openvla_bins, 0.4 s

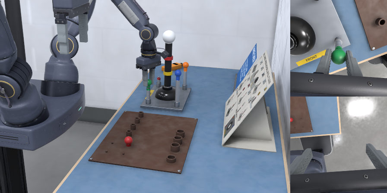R -176 -134 1011, -1 93 37, -24 36 -90, 110. L 15 -62 1783, -1 93 37, -70 26 -67, 28. Base. Camera 1482, 1 -93 -37

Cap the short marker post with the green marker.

128 128 128 128 128 128 255 128 136 131 128 128 128 42 128 128 128
